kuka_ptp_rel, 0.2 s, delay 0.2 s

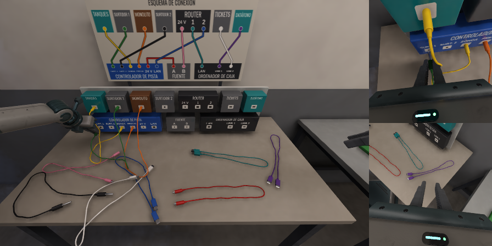R joints 97 95 -81 107 107 -73 -23, 509 -550 246, 47 33 -82, 57 -82 0, 30. L joints 99 57 -117 85 75 -42 39, 777 470 71, 56 0 -83, 0 -100 0, 14. Torso joints 648. Base. Head 0 36. Camera 140 -1 590, 81 0 -59, 0 -100 0

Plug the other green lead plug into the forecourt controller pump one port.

L: PTP_REL {A1 -0.34, A2 -0.54, A3 0.25, A4 -1.20, A5 0.74, A6 0.17, A7 -0.91}
L: GRIP(0.2)
